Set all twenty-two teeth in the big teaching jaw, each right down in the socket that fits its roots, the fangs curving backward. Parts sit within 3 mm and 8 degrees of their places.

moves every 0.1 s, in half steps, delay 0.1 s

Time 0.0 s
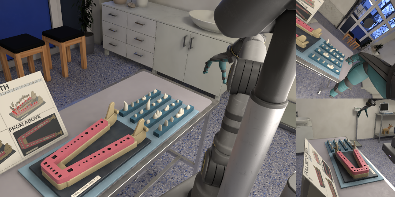C533 R573621482500600500440500580081t513490603i518589604m503590605e564574390

hold
B500495506
B501483520
R502500504 B502468539
B504457553
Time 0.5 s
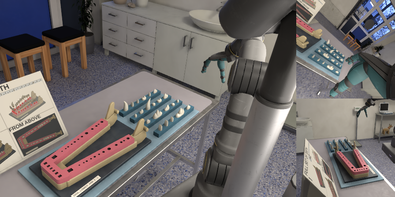C533 R571620484500600500437500577081t513490603i518589604m503590605e565574392

B504453558
B504455555
B503465543
B502480525
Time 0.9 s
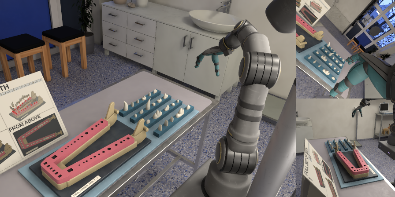C533 R568621497500600500425500566081t513490603i518589604m503590605e575574404

hold
hold
hold
hold
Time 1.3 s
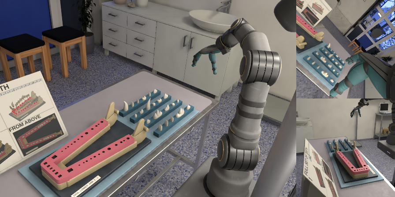C533 R566620499500600500423500564081t513490603i518589604m503590605e577574407

hold
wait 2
Rm500499500
Ri498500500m500484499
Ri496500500m500463488
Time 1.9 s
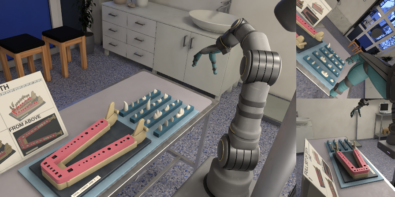C533 R566620499500600500424500564081t513490603i518589604m503589605e577574407

Ri496500500m501452468
Ri497500500m502463463
Rm501483472
Rm501496487
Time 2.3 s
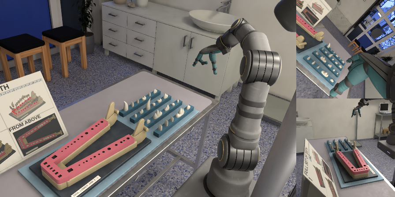C533 R566620499500600500424500564061t513490603i514589604m505538573e577574407

Rm500499494
Rm500500496
R494500499500494500500t500506501i500495501m500500497
R483502496500484500500t500511501i500489501
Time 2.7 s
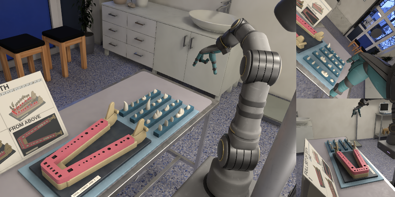C533 R566620499500600500423500564061t513490603i513589604m505537563e577574407

R469512489500466500500t500512501i500488501
R456530485500450500500t500513500i500487500
R445548480500438500500t500512500i500487500
R441560478500432500500t500512500i500488500
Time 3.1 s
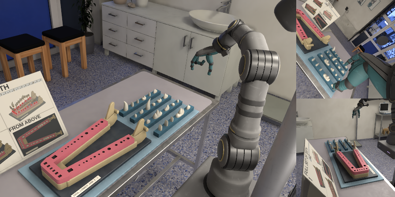C533 R561623497500600500412500548038t513504605i513573605m505537562e577574409

R439568477500430500500t500513500i500488500
R437572477498430500500t500511500i500495500
R437574477498430500500i500495500
R437576477500430500500t500502500
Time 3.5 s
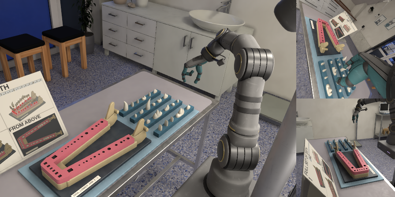C533 R551634493500600500401500510019t513518605i513562605m505537562e576576415

R437578477500430500500t500502499i500496499
R437580477500430500500t501514496i501485496m500500498
R437584477500430500500t500505499i500495499m500500499
R439586477500430500500t501513497i501488497m500500498
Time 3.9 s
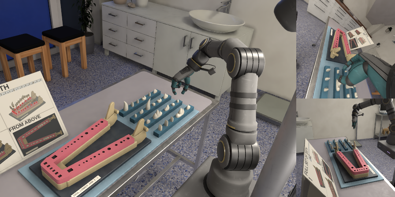C533 R541647489500600500405500470006t513526603i514552603m505537561e574579424

R439588477500430500500t499493502i499508502m500500501
R439592477500432500500
R445588480500440500500
R458578483500454500500m500500501
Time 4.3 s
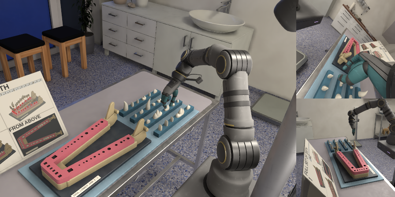C533 R530662485500600500424500435011t513523604i513557605m505537562e570585434

R475554489500470500500
R487530495
hold
hold
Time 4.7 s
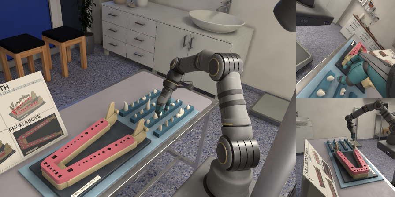C533 R526671484500600500436500423014t512521604i513559605m505537562e566591440

hold
R500502500
R500518502
R500536502
R500550504500502502500
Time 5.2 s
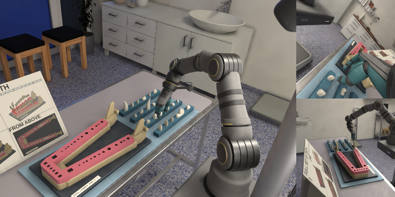C533 R526673484500600500436500423015t512520605i513559605m505537562e566591441

R500554502
R500552502
R500548500500500500500
R500542500
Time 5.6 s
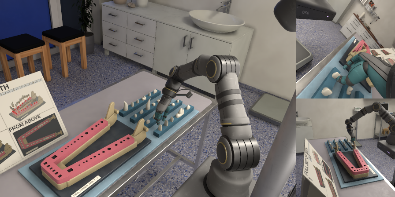C533 R526682484499600500435500424015t512520605i513559605m505537562e566594444

R500534500
R500522500
hold
hold
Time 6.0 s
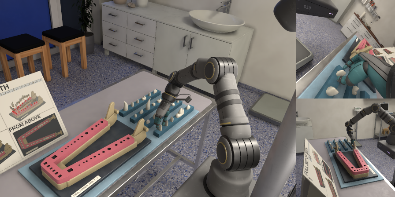C533 R526687484500600500436500424015t512520605i513559605m505537562e565597446

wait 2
R498502502
R498506502
R498508502
R500508500
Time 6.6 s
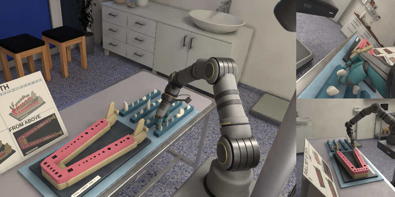C533 R526688484500600500435500424015t512520605i513559605m505537562e565597446

R500506500
R500506500
hold
R500504500
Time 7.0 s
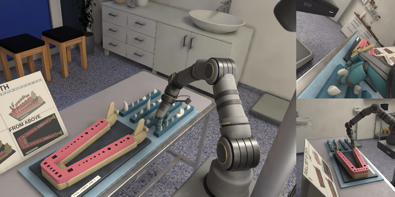C533 R526689484500600500435500424015t512520605i513559605m505537562e565598447

R500504500
R500504500
R500504500
R500504500
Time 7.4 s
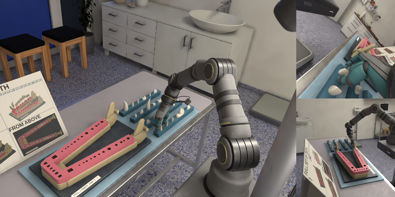C533 R526690484500600500436500424015t512520605i513559605m505537562e565598447

R500504500
R500504500
R500506500
R500500500
hold
Rt501500500
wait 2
Rt501499500
Rt500505500i500496500
R500496500500498498500
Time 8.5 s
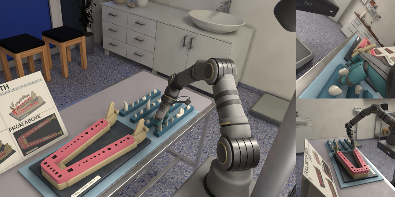C533 R526690484500600500436500424015t513520604i513558605m505537562e565598447

Ri500496500
Rt500504500i500496500
Rt500504500i500496500
Rt500504500i500496500
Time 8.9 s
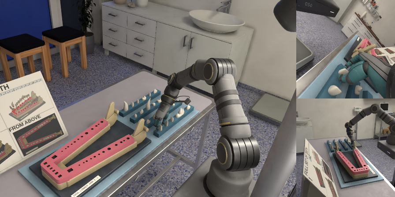C533 R526690484501600500436500423007t513526604i513554605m505536562e565598447

Rt500504500i500495500
Rt500501499i500498499
Rt501505498i501495498m500500498
Rt501507498i501494498m500500497
